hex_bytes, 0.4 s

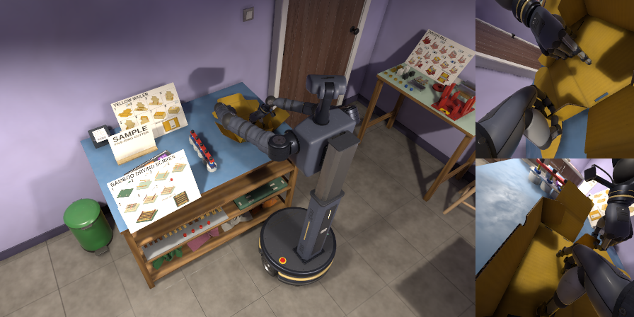R 115 1564 1704, -1 100 0, -96 -1 -28, 73, tips 15 -14 121, 17 104 124, 6 44 74, -10 40 66, -21 39 60. L -62 1523 1754, -23 91 34, -83 0 -56, 0, tips 17 -37 106, 19 -51 108, 7 -44 63, -10 -41 57, -22 -41 52. Base. Camera 2397, 0 74 67, 100 0 0

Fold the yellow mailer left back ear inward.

8008008008008008006458008008008008008008008008008008008008008008009E084F6887EB6CBA59FFF800800800800800800800800800800800800800800800800800800
